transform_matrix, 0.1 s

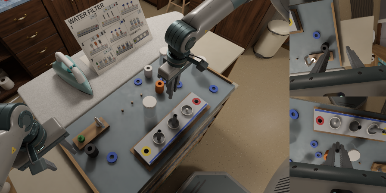R 538 -69 151, 1 0 -100, 0 100 0, 14. L 600 377 177, 0 0 -100, 0 100 0, 58. Base. Camera 304 285 738, 41 -37 -83, -70 -71 -3
right matrix: -1.000 -0.002 0.012 0.538 -0.002 1.000 -0.001 -0.069 -0.012 -0.001 -1.000 0.151; gripper: 0.014
left matrix: -1.000 -0.001 -0.001 0.600 -0.001 1.000 0.001 0.377 0.001 0.001 -1.000 0.177; gripper: 0.058
base: 0.000 0.000 0.000

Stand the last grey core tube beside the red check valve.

right matrix: -1.000 -0.002 0.001 0.476 -0.002 1.000 -0.002 -0.087 -0.001 -0.002 -1.000 0.139; gripper: 0.009
left matrix: -1.000 -0.001 -0.002 0.600 -0.001 1.000 0.002 0.376 0.002 0.002 -1.000 0.176
